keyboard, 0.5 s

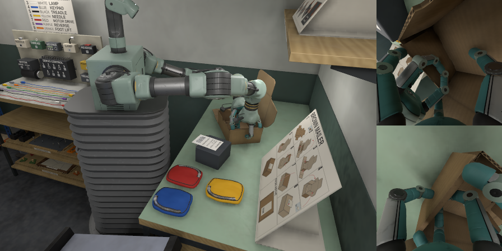R 274 603 978, -3 100 9, -14 -9 99, 4, tips 0 -19 133, 5 2 132, -5 2 132. L 269 579 1000, 11 73 -68, -10 69 72, 131, tips 0 72 146, 64 -39 145, -63 -39 147. Base. Camera 645, 0 49 87, 100 -1 0

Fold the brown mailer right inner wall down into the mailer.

R> f1 s1 k5 l1 z10 L> x15 thumb 0 1 0 index -1 4 1 middle 0 4 1
